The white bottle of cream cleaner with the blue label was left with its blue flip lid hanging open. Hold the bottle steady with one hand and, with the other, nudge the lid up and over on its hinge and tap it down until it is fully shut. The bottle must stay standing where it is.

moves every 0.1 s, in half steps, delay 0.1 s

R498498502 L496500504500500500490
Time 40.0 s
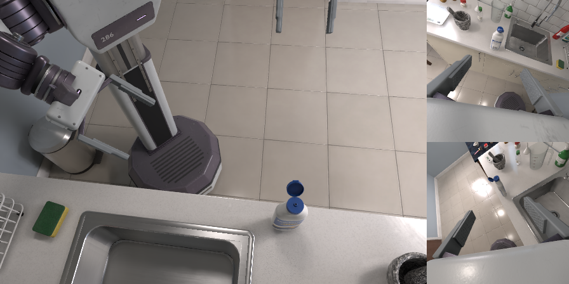C564 R458629319575562477461513409104e353597308 L545640385492560420400497507104e544624496

R504506498500498498500 L496504494e506506490
R516518494498498496500 L493510478e515516472
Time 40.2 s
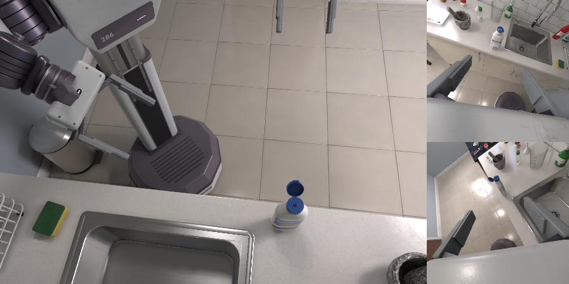C564 R458629319575562478462513409104e353597308 L545641385492560420400497507100e544624496

R526528491496496494500 L491514464500500500479e525534447
R544544485494492492500 L490526442502498500500e534548417
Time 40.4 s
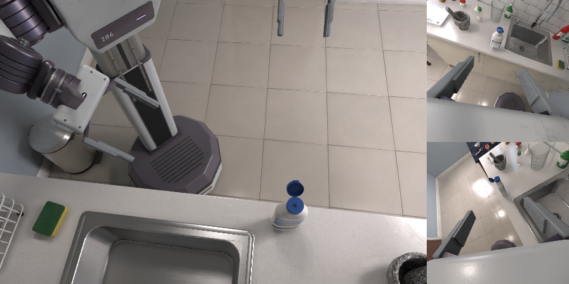C564 R460632318576561478463513408104e354599307 L544642382492560420400497507093e545625494

R561560482494490488500 L486536422506494500468e539536391
R567566478492490486500 L484538412512488500500e537514379
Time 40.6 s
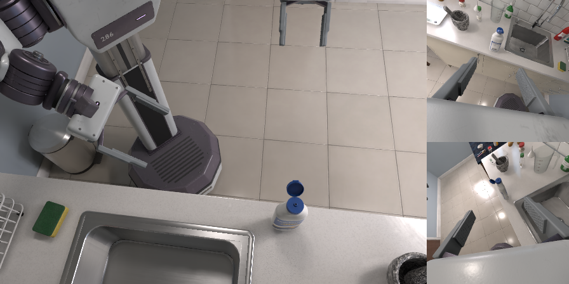C564 R466637317579558479466512407104e357603306 L543645375493560421400496506077e549630486

R565566478492490486500 L484538414518482500466e531492377
R563566480492488486500 L484538418520480501500e523476379
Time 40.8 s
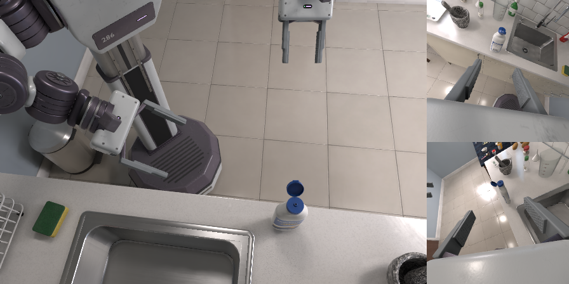C564 R474645314582554481470511405104e360611303 L542650365496565424400495501059e553632473

R563564482492488486500 L484538420518480500466e511468378
R565564482492488486500 L484540420518480502500e503462380
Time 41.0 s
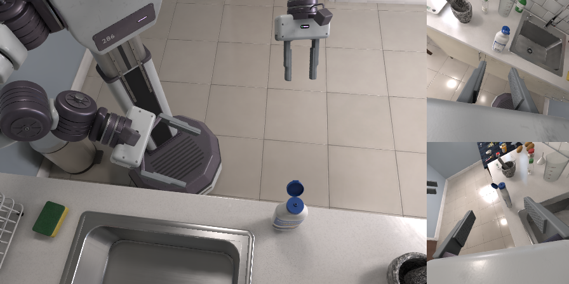C564 R481652312585550483475510404104e362620302 L541654356501570429400495494041e555629460

R567564482492490486500 L484540420520480503469e495452380
R567568482492490486500 L486544420520480503500e487448386
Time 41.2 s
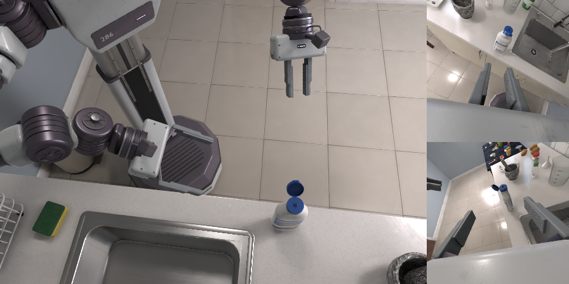C564 R488659310588545486480509403104e365629302 L539659347505575434401495486023e556625448

R569562480490488484500 L486540420520480503481e477446387
R567564482490488484500 L486540420520480503500e467448387
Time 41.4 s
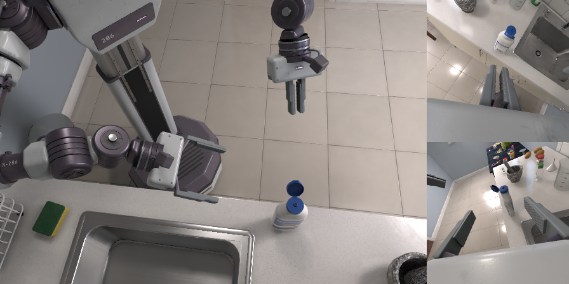C564 R496666307591541488484507402104e368638302 L538663338509580440402495479005e555620436

R565564482492490486500 L484540422518480502500e455448385
R567564482492490486500 L484540420518480502500e443446384
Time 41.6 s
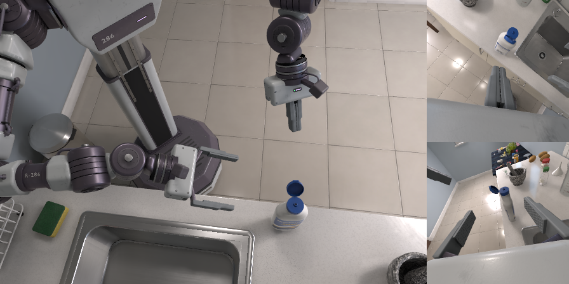C564 R503674305593536491488505401104e372646304 L537668329512584447404497472000e551614424

R566562484492490486500 L486538424518480502500e431456382
R554552487492490488500 L488532436516484502500e435476402
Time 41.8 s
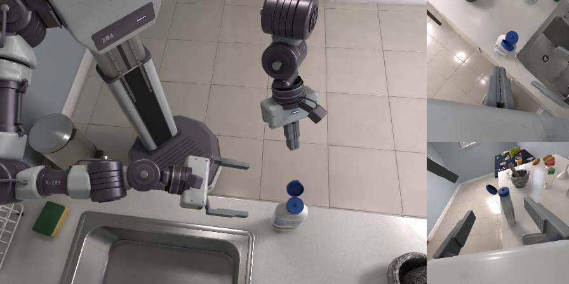C564 R510681303595531493492503400104e377652305 L536672320516588454406498465000e546608412

R538536491494494490500 L489524454510488502500
R520516497 L493512478
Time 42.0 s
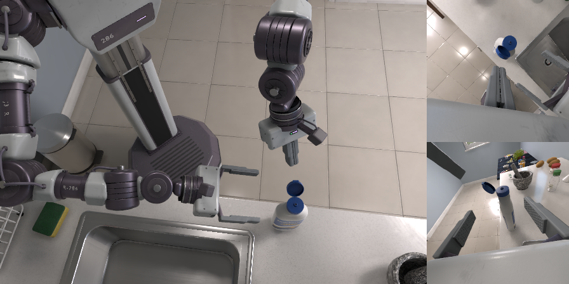C564 R516686301596527496496501400104e383657307 L535675313517590461409500460000e539604401

R508504504 L494504496502498500500
L498498506
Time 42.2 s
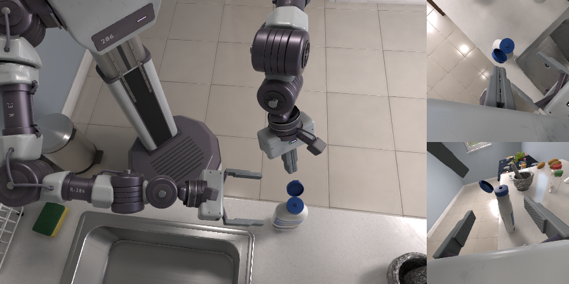C564 R517688300597526496496500400104e385659308 L534676311518591462409500458000e535604397

R500496506500498500500
hold
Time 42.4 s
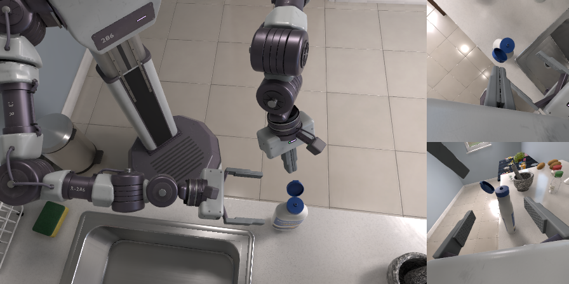C564 R517688301597526496496500400104e385659308 L534676311518591462409501458000e535604396

R500498500500500500500
R502502500 L500502502
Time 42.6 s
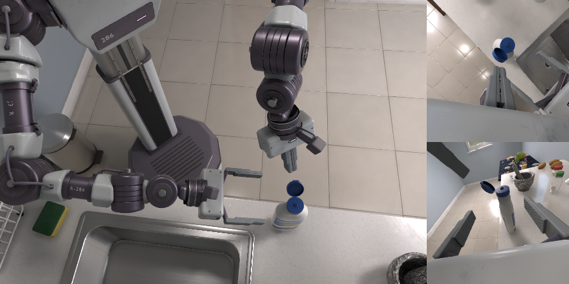C564 R517688301597526497497500400104e385659308 L534676311518591462409500458000e535604396

R508520498 L504512506
R518542494 L508524508
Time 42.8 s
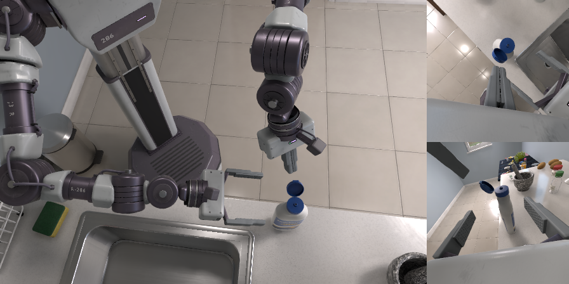C564 R518688300597526497496500400104e386659308 L534677311518591462409500458000e535604396

R534562491500498500500 L512534510
R546572489500498500482 L514538508
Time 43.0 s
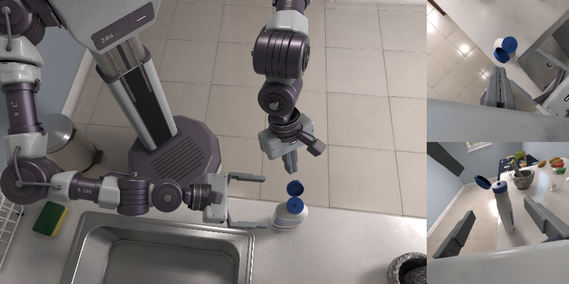C564 R520694299597526497497500400104e388661309 L535680312518591462409500458000e536606397

R556572490 L512538506
R562566492500498500466 L508534504
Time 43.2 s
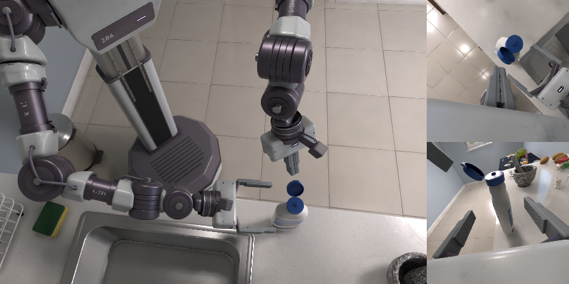C564 R526702298597526498498500400103e395665312 L537684312518591462409500458000e537609397

R562552496 L506524502
R560540500 L502520500
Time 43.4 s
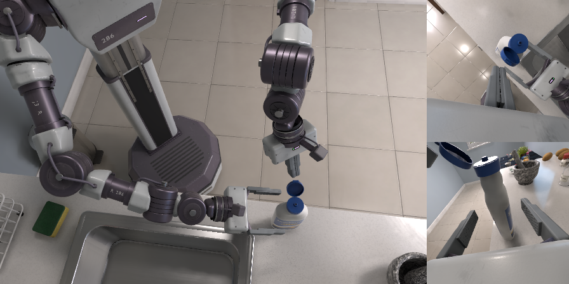C564 R533709297597525499499501400087e404668315 L538688312518591462409500458000e537611397

R548526501 L500514498
R534516501 L498508498
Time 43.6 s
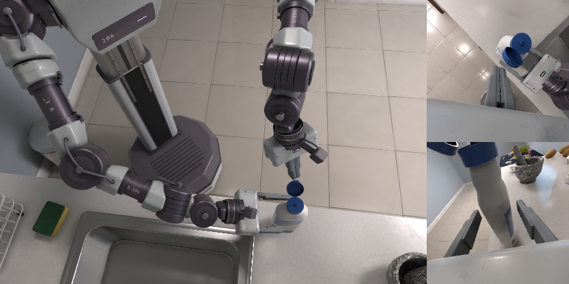C564 R540713297597525499499501400070e413669320 L538690312518591462409500458000e537613397

R516506500
L496500500
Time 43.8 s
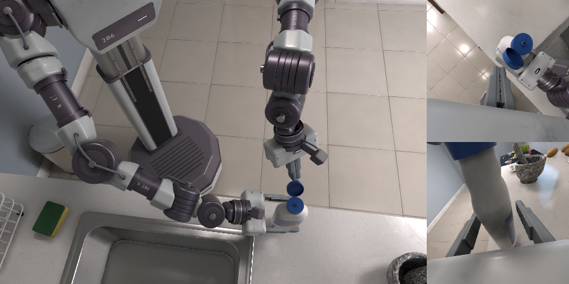C564 R543715297597525499499500400070e420669323 L539691311518591462409500458000e537613397

hold
R496496502500502500470
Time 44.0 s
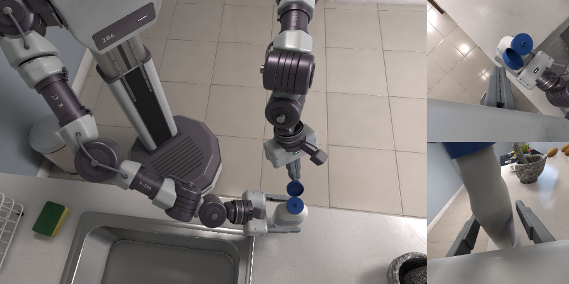C564 R543715297597526499499500400070e421669324 L539691311518591462409500458000e537614397

hold
hold
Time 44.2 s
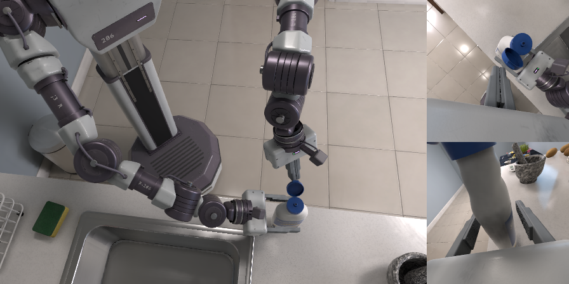C564 R543715297597526498498500400068e421669324 L538691311518591462409500458000e537614397

hold
hold
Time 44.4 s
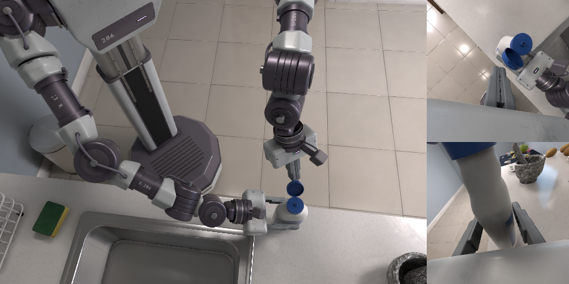C564 R543715296597526498498500400051e421669324 L539691311518591462409500458000e537614397

hold
hold
